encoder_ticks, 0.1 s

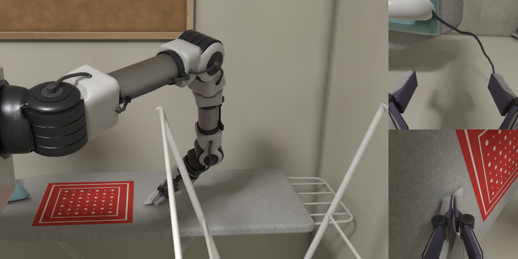R joints 108 45 83 41 -43 -54, 536 -428 907, 26 61 -75, 31 68 66, 2. L joints 119 0 68 0 -51 0, 680 247 1060, 0 0 -100, 0 100 0, 96. Torso joints 785. Camera -758 -399 1568, 94 -9 -33, -9 -100 2
3276,2555,2993,2518,1563,1432,2,3405,2049,2824,2048,1469,2047,96,785

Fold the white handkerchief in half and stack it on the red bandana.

3273,2570,2999,2511,1558,1424,0,3404,2049,2823,2048,1469,2048,96,785
